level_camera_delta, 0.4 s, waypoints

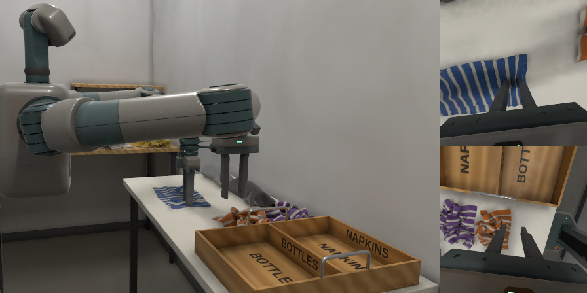R 49 317 1162, 0 100 0, -92 0 -40, 41. L -99 431 1454, 0 100 0, 35 0 -94, 27. Base. Camera 445, 1 16 99, 100 -4 0

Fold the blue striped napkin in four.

R500500500 L498504505500500500495 B500500500
